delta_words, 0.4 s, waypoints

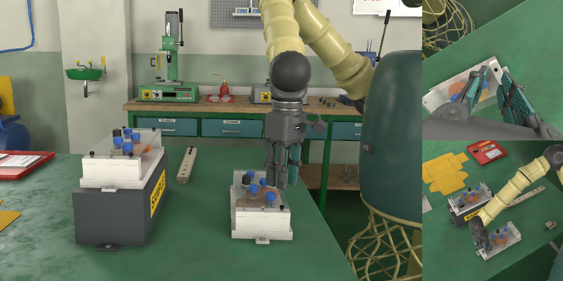R 162 280 777, 0 100 0, -72 -1 -70, 30. Base. Camera 1271, 0 25 97, 100 -2 0

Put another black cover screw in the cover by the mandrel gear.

R left 51 down 6 away 130 ccw 17 B500500500
